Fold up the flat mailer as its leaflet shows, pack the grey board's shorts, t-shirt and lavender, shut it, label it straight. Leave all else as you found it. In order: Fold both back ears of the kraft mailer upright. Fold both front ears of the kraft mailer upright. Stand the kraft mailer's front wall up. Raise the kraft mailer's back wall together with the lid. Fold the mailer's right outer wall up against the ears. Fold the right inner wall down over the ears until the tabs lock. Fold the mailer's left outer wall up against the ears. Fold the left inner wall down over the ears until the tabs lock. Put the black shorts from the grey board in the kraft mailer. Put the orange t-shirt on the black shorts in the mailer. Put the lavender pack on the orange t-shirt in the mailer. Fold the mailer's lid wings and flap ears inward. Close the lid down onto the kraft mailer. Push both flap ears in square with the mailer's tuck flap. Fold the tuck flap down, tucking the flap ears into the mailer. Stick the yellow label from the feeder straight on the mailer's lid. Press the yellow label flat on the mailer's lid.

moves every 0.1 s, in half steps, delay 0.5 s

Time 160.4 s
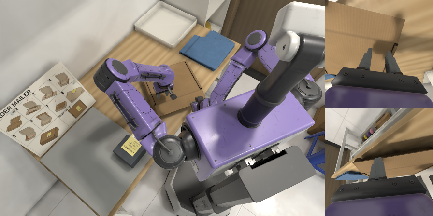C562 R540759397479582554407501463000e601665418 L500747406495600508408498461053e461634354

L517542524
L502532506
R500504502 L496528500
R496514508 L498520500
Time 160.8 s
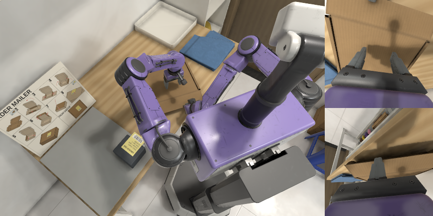C562 R533762396479582554407500463000e594669415 L514749423499600501407499463080e473645365

R494528518
R489536530
R485536538
R483528544
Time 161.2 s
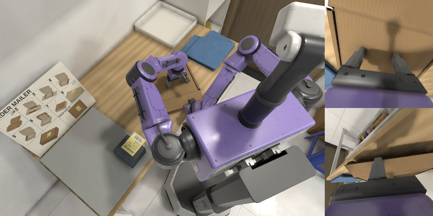C562 R533762396479582553407500463000e594669416 L518756428500600500407500462080e481654369

R479520550
R479512550
R481506546
R485500540
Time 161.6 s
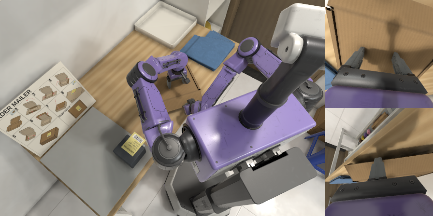C562 R533766398479582553407500462000e593670415 L518756428500600500407500462080e481654369

R487496536
R491500528
R494500522
hold
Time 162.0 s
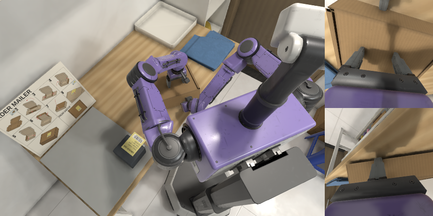C562 R530769404479582553407500462000e593671415 L518756428500600501407500462080e481655369

hold
R496500520
R493500524
R491500528
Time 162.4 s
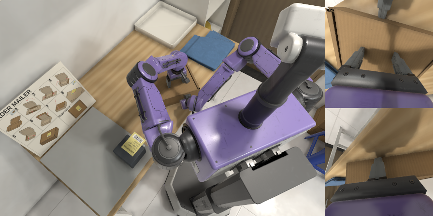C562 R529769407479582553407500462000e593670415 L518756428500600501407500462080e481654369

R491500528
hold
hold
hold
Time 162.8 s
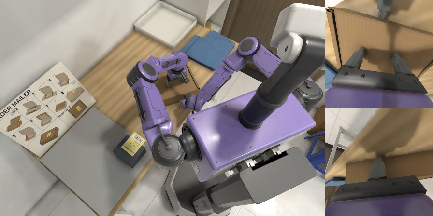C562 R529769408479582552407500462000e593670415 L518756428500600501407500462080e481654369

R496500518 B496500500
B484500500
B472500499
B467500497
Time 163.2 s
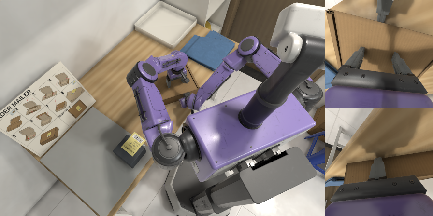C562 R528769409479583552407500462000e594669415 L518756429500600501407500462080e481654369

B474500496
hold
hold
hold
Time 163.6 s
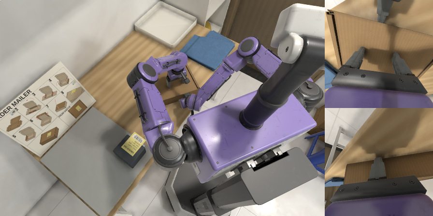C562 R528770408478583552408500462000e594669413 L518756427500600501408500462080e482654366

hold
hold
hold
hold
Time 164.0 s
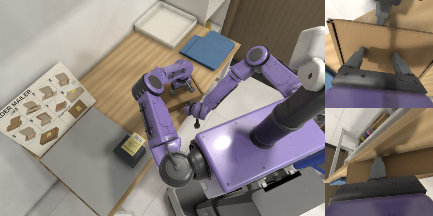C562 R533768398479582554407500463000e599669404 L524756415499600501407500463080e486655357

hold
hold
R522488488494504498500
R549472477486508494510 L494516492
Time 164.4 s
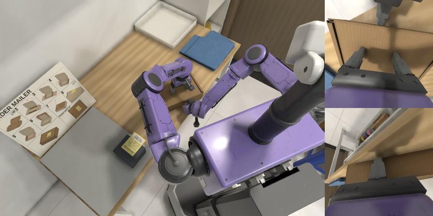C562 R533769400479582553407500463000e599669404 L523756417500600501407500463080e486654358

R574454488476508491508 L494498492
R586440514472504487507 L494476492
R591432536468502487500e619418529 L496454496
R597428542466502487511 L498436496500498502500
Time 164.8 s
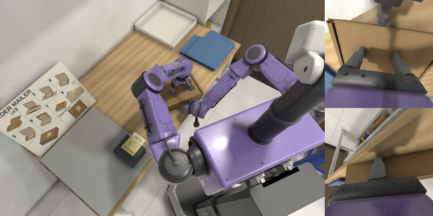C562 R533769400479582553407500462000e599669404 L523756417500600501407500462080e486654358

R599426542464502487500 L481434464496492506500
R597424540464500487511 L462436427492486512470e459422469
R595424540464500487500e625440479 L440442397488480516500e451416459
R591424540464500487511e619454471 L431450382486476518460e453418453
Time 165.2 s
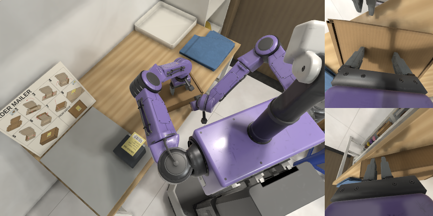C562 R545761399485589542406500466017e608661408 L522754416500600500407500462080e486653357

R593424540464500487500e609466464 L427460378484476518483e463424453
R589428538466500487510e593476464 L429470376484474518494e465432451
R563450525476500491500 L429478374484474518500e471440451
R532474513 L429482372484474520500e473446451
